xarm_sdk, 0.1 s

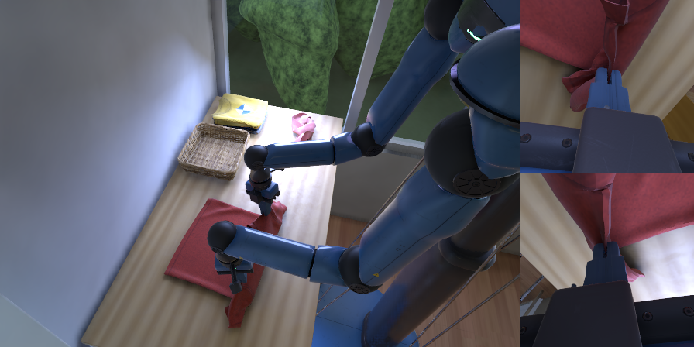R 411 -49 97, -18 7 -98, 94 -29 -19, 2. L 408 195 96, -18 -6 -98, -94 -28 19, 3. Base. Camera 256 602 1036, 18 -64 -75, -95 -30 3
right.set_servo_cartesian([410.6, -48.5, 96.9, -168.8, -0.8, 72.8])
right.set_gripper_position(21)
left.set_servo_cartesian([408.1, 195.0, 96.2, 169.1, -0.5, -73.6])
left.set_gripper_position(23)
base.move(0.0, 0.0, 0.0)

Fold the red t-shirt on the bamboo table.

right.set_servo_cartesian([402.6, -48.6, 120.0, -172.5, -0.2, 79.1])
right.set_gripper_position(3)
left.set_servo_cartesian([399.1, 193.1, 119.5, 173.0, -0.1, -77.6])
left.set_gripper_position(0)
base.move(0.1, -0.1, 0.0)
